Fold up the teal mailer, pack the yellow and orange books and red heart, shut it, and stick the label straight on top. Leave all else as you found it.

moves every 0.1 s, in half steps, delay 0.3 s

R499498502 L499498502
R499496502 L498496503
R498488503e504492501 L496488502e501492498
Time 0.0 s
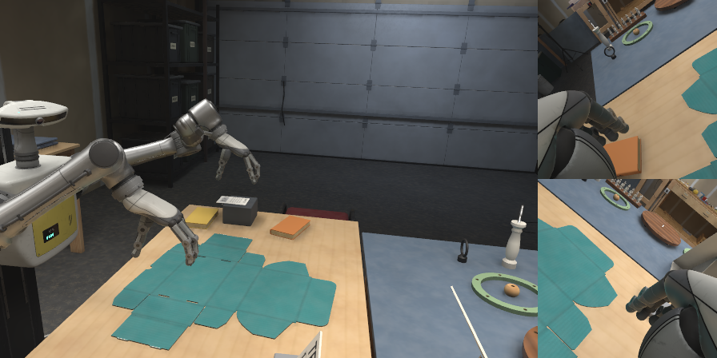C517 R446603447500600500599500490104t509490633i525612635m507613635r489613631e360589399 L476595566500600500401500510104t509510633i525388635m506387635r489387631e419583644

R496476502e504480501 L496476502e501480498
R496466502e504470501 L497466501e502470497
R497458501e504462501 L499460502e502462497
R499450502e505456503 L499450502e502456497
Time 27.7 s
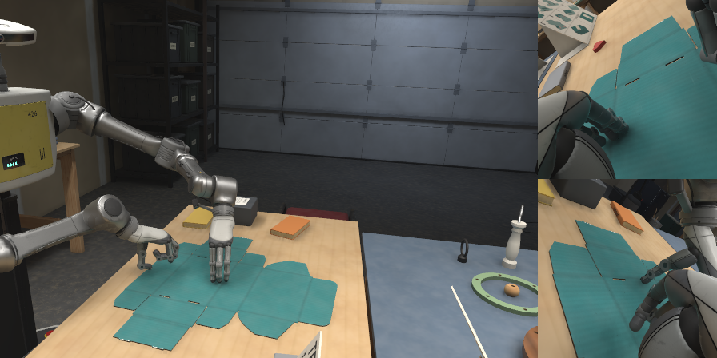C517 R427643508513599506589486543028t515520622i516582623m507547580r489543572e342600426 L467646511502600497493503600104t509511632i525388635m507387635r489387631e414586606

R554480454500506500500 Lm500517502
R551498447500510500500
R548512445500512500500
R540522445500512500500
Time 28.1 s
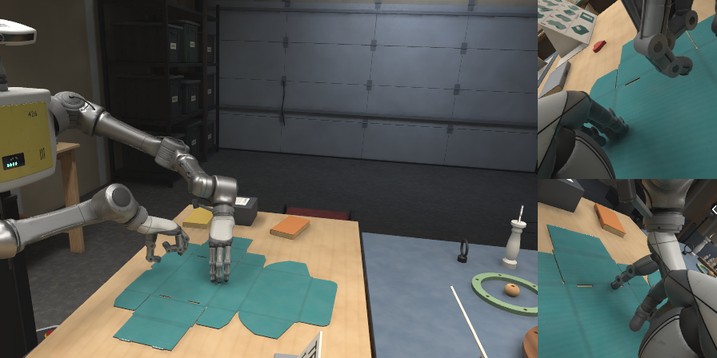C517 R437634500513599506589486542028t515520622i516582623m507547580r489543572e346590422 L467646511502600497493503600104t509511632i525388635m507387635r489387631e414586607

R534526448498512499500
R519518467
R507506490500504500500 Lm500517503
hold
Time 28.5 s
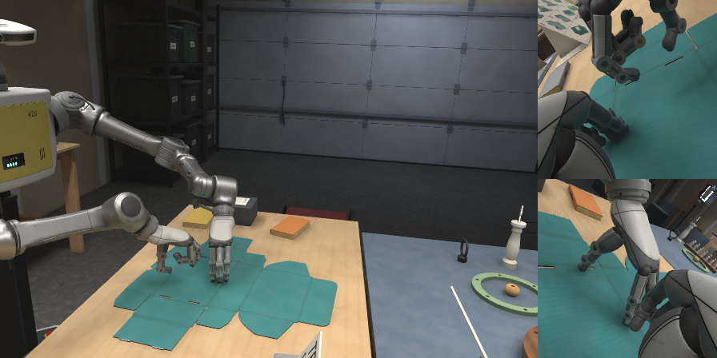C517 R446637488513599505593486535028t515520622i516582623m507547580r489543572e347587422 L467646511502600497493503600104t509511632i525388635m507387635r489387631e414586607

hold
hold
hold
Lm500516502
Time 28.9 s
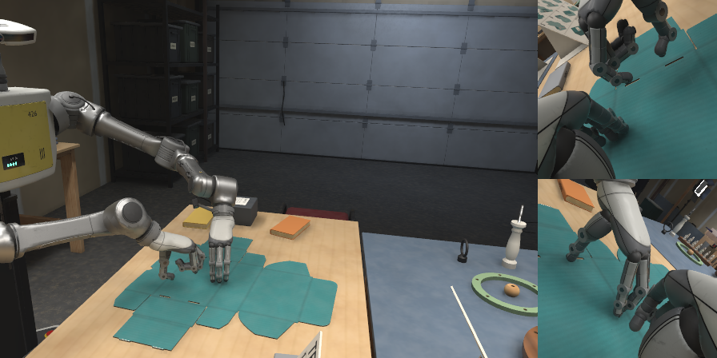C517 R448639486513599505594486532028t515520622i516582623m507547580r489543572e347588422 L467646511502600497493503600104t509510632i525388635m507388636r489387631e414586607

R501500503
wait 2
R499500502
hold
R492502512 Lm501515501
R480502530503496499500
R465504554504494501500
R453506572506492502500
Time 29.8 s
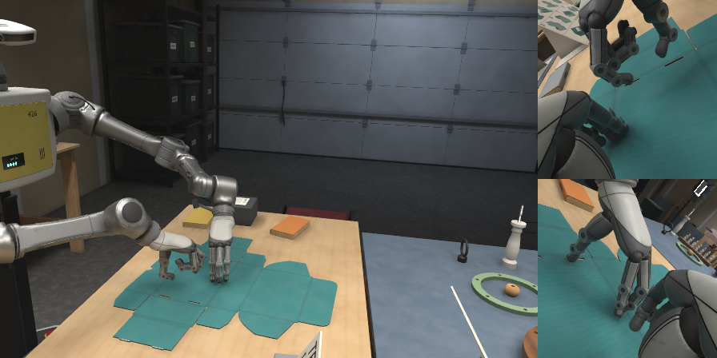C517 R448639486513599505594486532028t515520622i516582623m507547580r489543572e347589422 L467646510502600497493503600104t509510632i525388635m506388636r489387631e414586607

R446510584508490503500
R443510587508490503500e500528519
R442510589508490503500e500530522
R443512587508490503500e501534524
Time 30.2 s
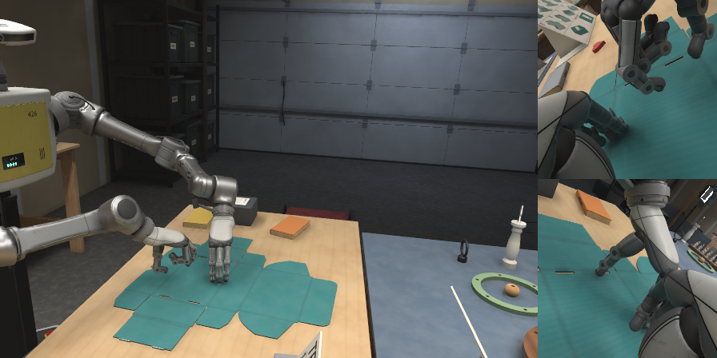C517 R440640498512599509592485536028t515520622i516582623m507547580r489543572e346593424 L467646510502600497493503600104t509510632i525388635m507388635r489387631e414586606

R450510577508490503500
R460510562506492502500 Lm500515502
R473518542
R488532518502498501500
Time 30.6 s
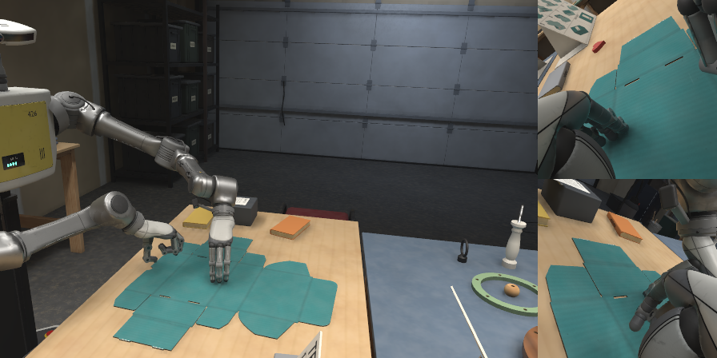C517 R428642517510598515589484542028t515520622i516582623m507547580r489543572e345600428 L467646510502600497493503600104t509510632i525388635m507388635r489387631e414586606

R501530503
R509516497
R514504497
R514500497
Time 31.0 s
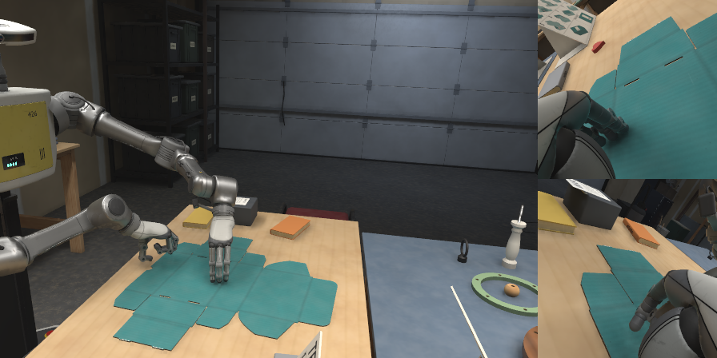C517 R423647524509598518588484544028t515520622i516582623m507547580r489543572e344606432 L467646511502600497493503600104t509510632i525388635m506387635r489387631e414586606

R512498496 Lm501515503
hold
R508500495
Rt501505500 Lm501513502
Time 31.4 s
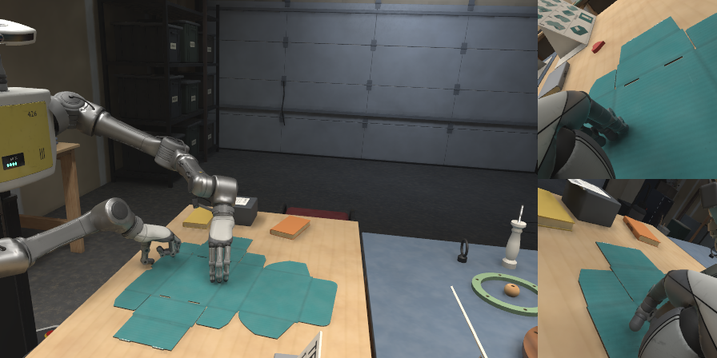C517 R425648524508598518588484544031t514518622i516582623m507547580r489543572e344606433 L467646511502600497494503600104t509509632i525388635m506387635r489387631e414586606

hold
R508494495t501506500
R509486494t501507499
R510476495t501508499 Lm501512502
R513468494t502509498
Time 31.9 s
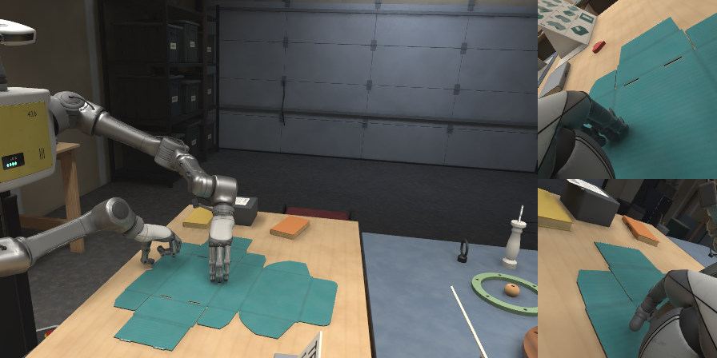C517 R425648524508598518589484544032t514516623i516582623m507547580r489543572e345606433 L467646511502600497493503600104t509509633i525388635m506388636r489387631e414586606

R516462494t502510498 Lm501510502
R522456493t502512498
R530454491t502513498 Lm501510502
R536454488 Lm502509502
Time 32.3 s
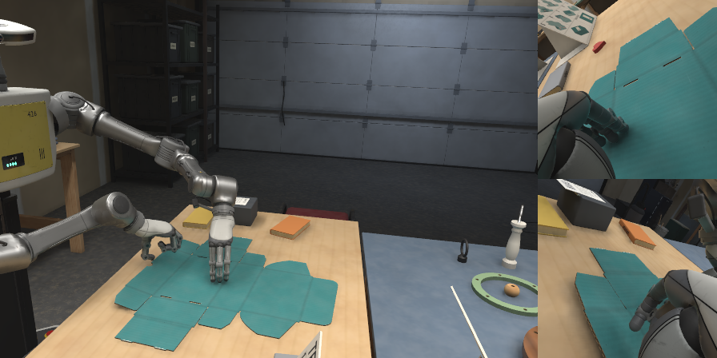C517 R426643523508598518589484543034t514515623i516582623m507547580r489543572e346604433 L467646511502600497493503600104t509509633i525388635m506389636r489387631e414586606

R513466492498500499500t500498500e519466493 Lm502508502
R474484495494500498500t499494501
R451514492488500497500 Lm501507502
R447542482483502494500t499496501 Lm501506502
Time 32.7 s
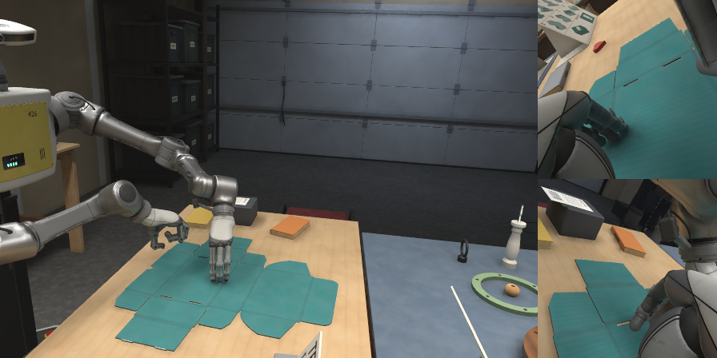C517 R432634521509598518588484544021t516527621i516582623m507547580r489543572e351597431 L467646511502600497493503600104t509509633i525388635m506390636r489387631e414586607

R464556474484502495500 Lm501506501
R492554468
R512542463 Lm501505501
R523528460
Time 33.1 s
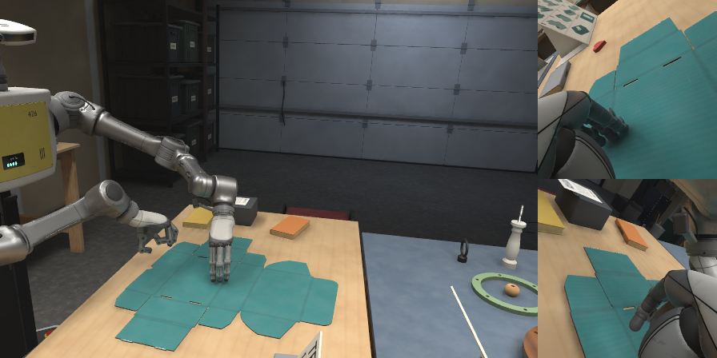C517 R423639518512599509588485544028t515520622i516582623m507547580r489543572e347598429 L467646511502600497493503600104t509508633i525388635m506390636r489387631e414586607

R528500461 Lm501504502
R527464465
R531444470
R540444471 Lm502503502
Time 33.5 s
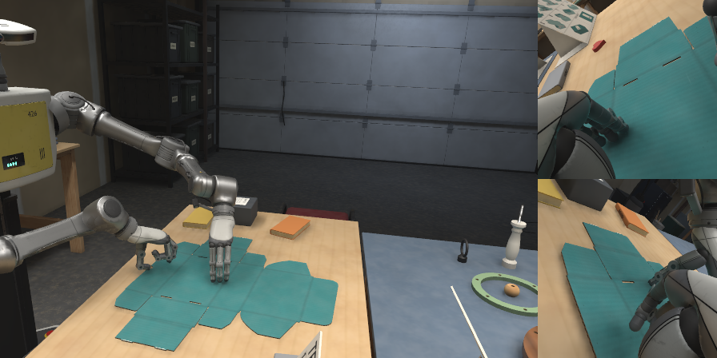C517 R426647510513599507588486545028t515520622i516582623m507547580r489543572e342601427 L467646511502600498493503600104t509508633i525388635m506389635r489387631e414586606

R549458465500502500500
R552474457500506500500e519462493 Lm502503502
R552490450500508500500e515470495
R549504446500510500500 Lm501502502
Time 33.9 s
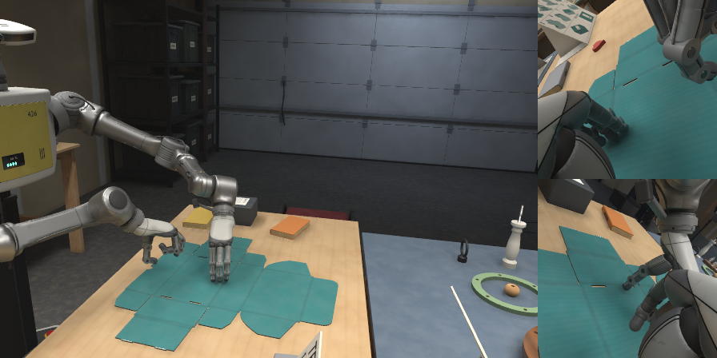C517 R433636503513599507588486545028t515520622i516582623m507547580r489543572e345592423 L467646511502600498493503600103t509508633i525388635m506389635r489387631e414586606

R546516444500512500500
R540526442498514499500
R528524456498512499500 Lm501501502
R513512480
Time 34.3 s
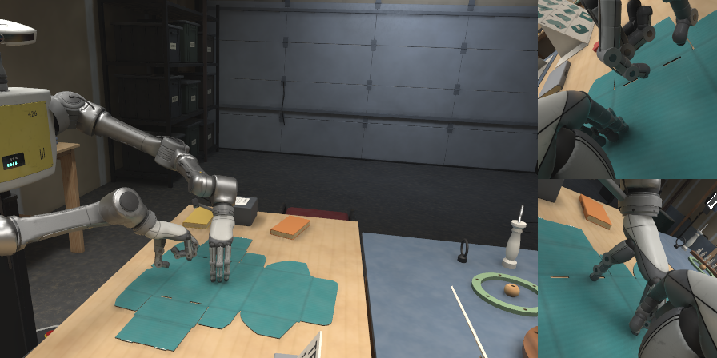C517 R444635493513599506591486539028t515520622i516582623m507547580r489543572e348586421 L467646511502600497493503600103t509508633i525388635m507389635r489387631e414586607

R502502497
Lm501500502
Lm501500501
hold
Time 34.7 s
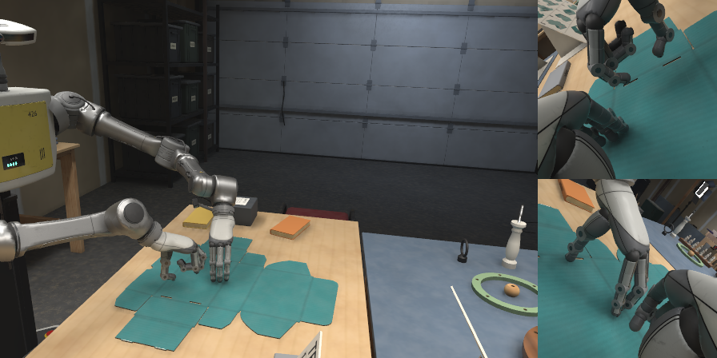C517 R449639485513599505593486533028t515520622i516582623m507547580r489543572e348587422 L467646511502600497493503600103t509508633i525388635m507389636r489387631e414586607

hold
Lm501499501
hold
hold
hold
Lm501498501
hold
hold
hold
Lm501498501
hold
Lm501497501
hold
hold
hold
hold
Lm501496501
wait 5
Lm501496500
hold
Lm501495500
hold
hold
hold
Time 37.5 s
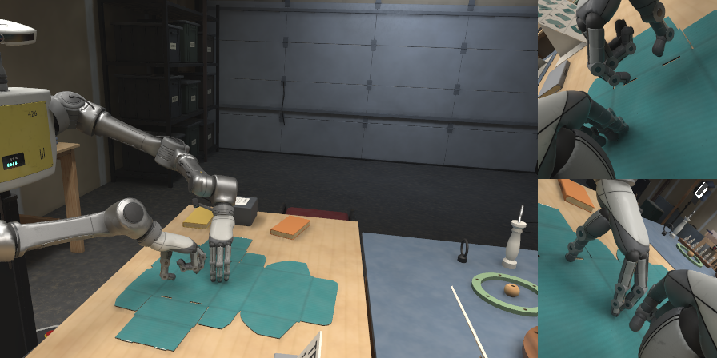C517 R449639485513599504593486533028t515520622i516582623m507547580r489543572e347587422 L467646511502600498493502600103t509507633i525388635m507388635r489387631e414586607

hold
Lm501495501
hold
hold
hold
hold
hold
hold
hold
hold
hold
Lm501494500
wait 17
Lm500494500
hold
hold
hold
R487502520502498501500
R471504541504496501500
R457504563506492502500
R447506578508490503500 Lm501493501
R442506586508490503500
R439508587508490503500e498530518
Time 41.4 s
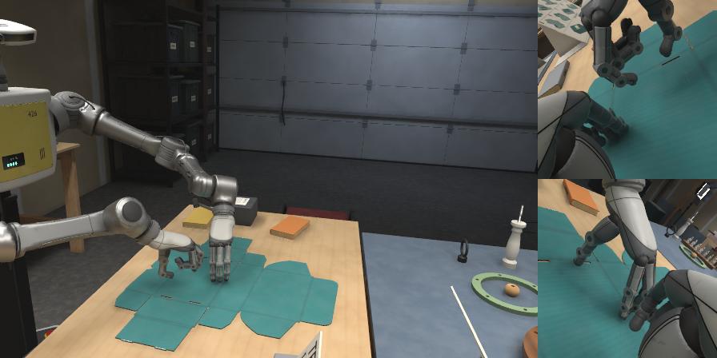C517 R446639489513599506593486534028t515520622i516582623m507547580r489543572e347589422 L467646511502600498493502600103t509506633i525388635m506387635r489387631e414586607

R442508586508490503500e501528520
R445512581508490503500
R454516568508490503500
R466518552506492502500
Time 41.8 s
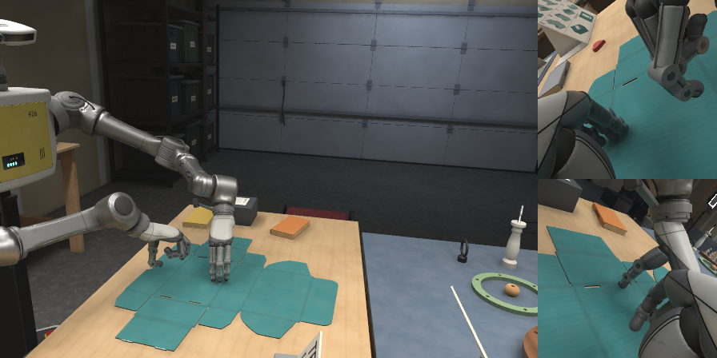C517 R434640507511599512590485540028t515520622i516582623m507547580r489543572e346595425 L467646511502600498493503600102t509506633i525388635m507387636r489387631e414586607

R481528529 L494524501m500494499
R496536507
R506528499
R512510496
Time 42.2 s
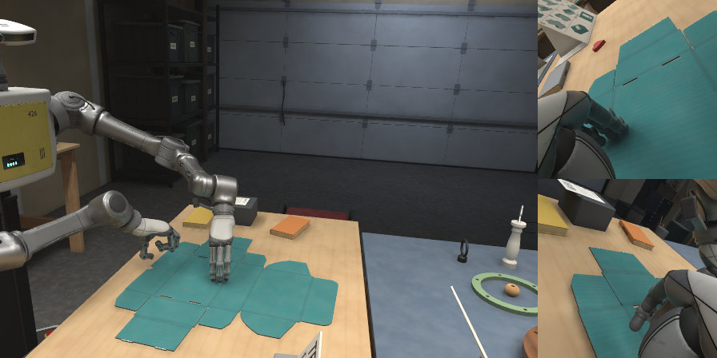C517 R424643522509598517588484545028t515520622i516582623m507547580r489543572e345602430 L467646511502600498493503600102t509506633i525388635m507387636r489387631e414586607

R515500495
R513498494
R510494495
R509490494t501503500
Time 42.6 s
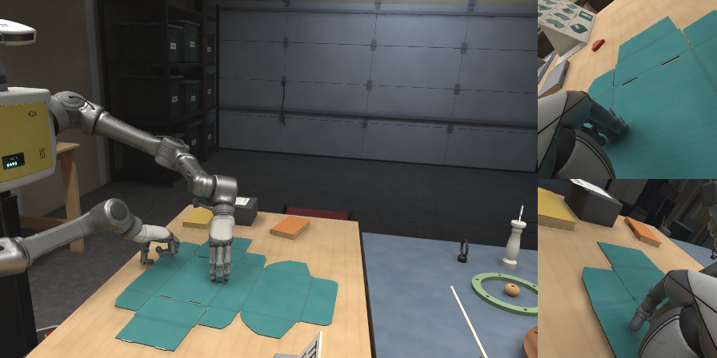C517 R424648523509598518588484545028t515520622i516582623m507547580r489543572e344605432 L467646511502600498493502600103t509506633i525388635m506387635r489387631e414586606

R508484495t501505499
R508478495t501506499 Lm501494501
R512470496 Lm501497501
R516464494t501507499
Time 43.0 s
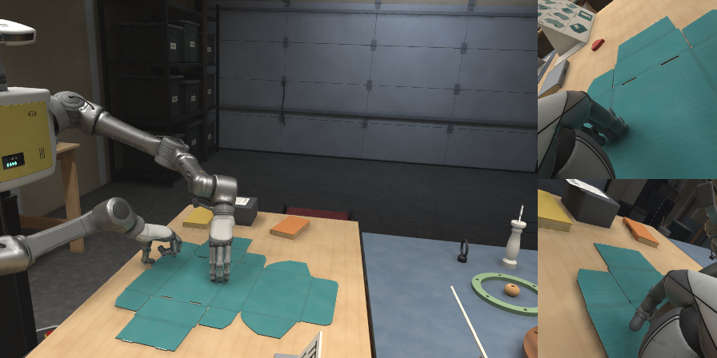C517 R426647523509598518588484545032t514516623i516582623m507547580r489543572e345604432 L467646511502600498493502600103t509506633i525388635m506387635r489387631e414586606

R522458493t501508499
R525454490t502510499 Lm501498501
R524454492
R513460494t502511499e520462491 Lm502499501
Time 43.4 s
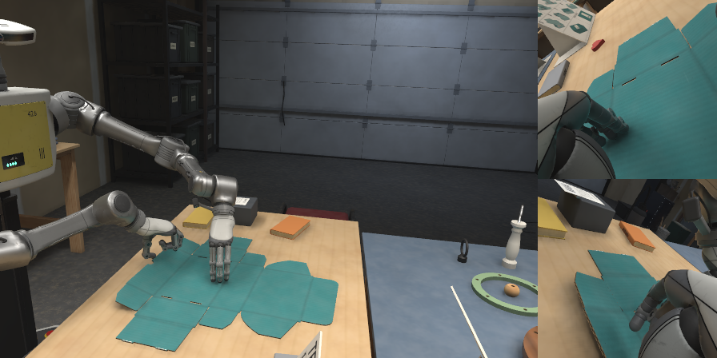C517 R427642522509598518588484545033t514515622i516582623m507547580r489543572e347601431 L467646511502600498493502600104t509506633i525388635m506385635r489387631e414586606

R485484493494500498500 Lm502499501
R462512489486502496500t501507498 Lm502499501
R452542483484502495500t500498500
R462556478486502496500t499494501 Lm502500501
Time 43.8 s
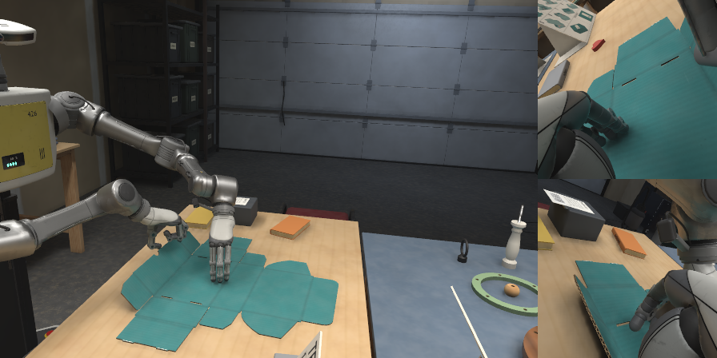C517 R431633521508598518588484545028t515520623i516582623m507547580r489543572e351594430 L467646511502600498493502600104t509507633i525388635m506385635r489387631e414586606

R486552470
R508542465496500499500 Lm502501501
R521528461t500498500
R525512461 Lm502502501
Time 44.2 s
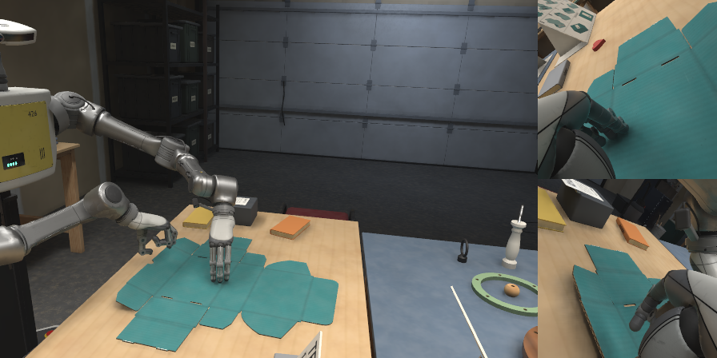C517 R423640517512599508588485545024t515524622i516582623m507547580r489543572e345599428 L467646511502600498493502600104t509507633i525388635m506385635r489387631e414586606

R527480465
R530452469
R538444467 Lm502503501
R548448467500500500500 Lm502503502
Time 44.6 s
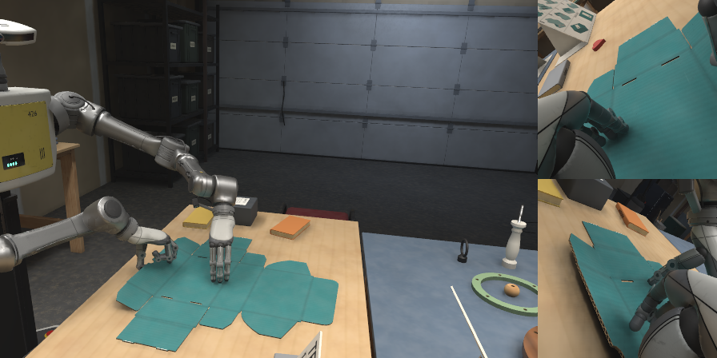C517 R426646509512599506588486545028t515520622i516582623m507547580r489543572e342599425 L467646511502600498493502600104t509507633i525388635m506385635r489387631e414586606

R553462458500502500500e522448488 Lm502504502
R555476452500506500500t500502499
R554494447500508500500 Lm503505502
R553508444500510500500t500503499
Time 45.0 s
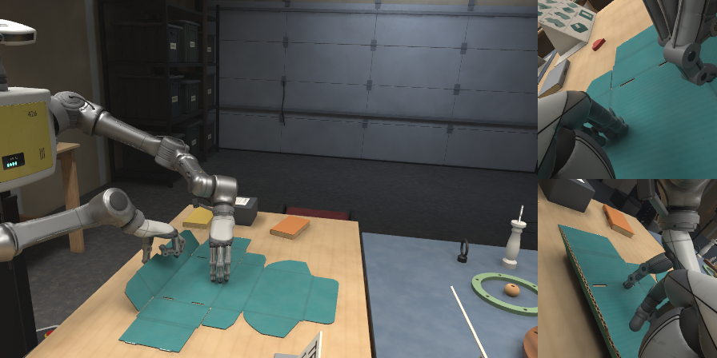C517 R434637503513599506588486545030t514518623i516582623m507547580r489543572e346590422 L467646511502600498492502600104t509507633i525388635m506385635r489387631e415586606

R548520441500512500500 Lm503506502
R539526444498514499500
R521520464 Lm503507502
R508510488t500502501
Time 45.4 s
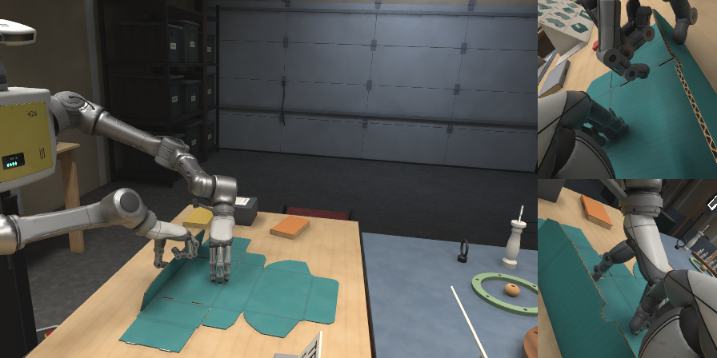C517 R444635492513599506591486540029t514519622i516582623m507547580r489543572e348584421 L467646511502600498492502600104t509506633i525388635m506385635r489387631e414586606

hold
Rt500502502 Lm504508502
hold
Lm504509502
